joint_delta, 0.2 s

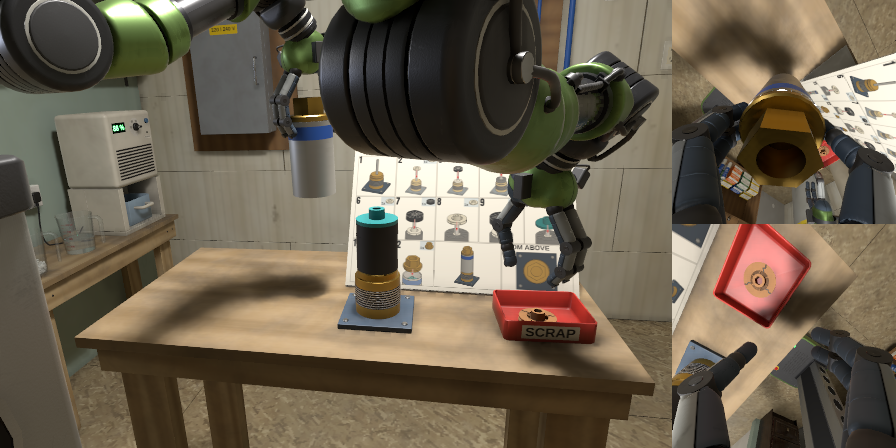R joints 35 0 92 39 -82 102, 448 -398 931, 0 0 -100, -76 -65 0, 59, tips 0 -39 145, 12 38 146, -12 38 146. L joints -25 25 89 14 -76 159, 606 -56 1116, 1 0 -100, 67 -74 0, 69, tips 0 43 145, 12 -44 147, -12 -43 147. Torso joints 816. Base. Camera -172 -237 1177, 94 18 -29, 17 -98 -4

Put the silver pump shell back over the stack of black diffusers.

R500499500500500499501t500500500i500500500m500501500 L440508529473471544485t500470493i500524496m500524496 B500500500
